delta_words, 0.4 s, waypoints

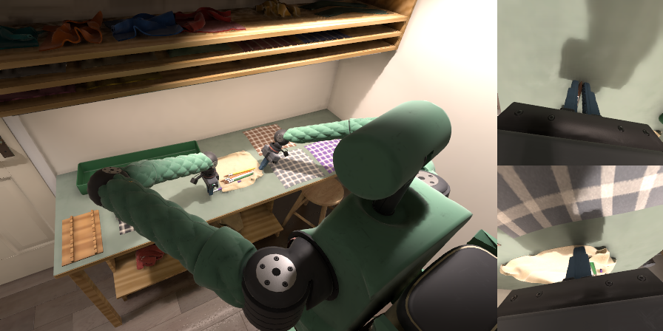R 115 1028 1104, -48 85 -24, 44 0 -90, 0. L -151 1031 916, -1 100 0, -49 0 87, 9. Base. Camera 1045, 3 68 74, 100 -4 0

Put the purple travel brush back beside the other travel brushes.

R down 1 tipaway 0 open 1 L left 75 near 39 cw 1 close 2 B500500500
